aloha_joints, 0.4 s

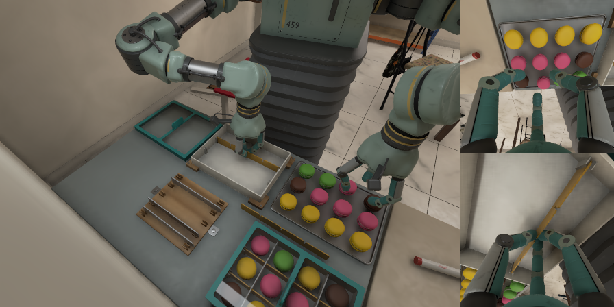R joints 75 26 -99 125 -143 103 80, 355 -75 27, 2 0 -100, -98 19 -2, 0, tips 0 -9 146, 6 4 146, -6 4 146. L joints 87 49 -92 118 -127 105 -39, 435 223 119, 0 0 -100, 25 -97 0, 47, tips 0 32 147, 27 -16 147, -28 -16 147. Torso joints 464. Base. Camera 801 77 553, -60 -28 -75, -40 92 -2
[1.518, 0.850, -1.610, 2.054, -2.219, 1.832, -0.684, 0.33, 0.000, 0.032, 0.147, 0.027, -0.016, 0.147, -0.028, -0.016, 0.147, 1.318, 0.460, -1.730, 2.176, -2.492, 1.791, 1.388, 0.00, 0.000, -0.009, 0.146, 0.006, 0.004, 0.146, -0.006, 0.004, 0.146, 0.464, 0.000, 0.000, 0.000]

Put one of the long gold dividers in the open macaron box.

[1.518, 0.850, -1.610, 2.052, -2.218, 1.832, -0.685, 0.33, 0.000, 0.032, 0.147, 0.028, -0.016, 0.147, -0.028, -0.016, 0.147, 1.316, 0.461, -1.732, 2.174, -2.493, 1.789, 1.387, 0.05, 0.000, -0.013, 0.146, 0.010, 0.007, 0.146, -0.010, 0.006, 0.146, 0.464, 0.000, 0.000, 0.000]
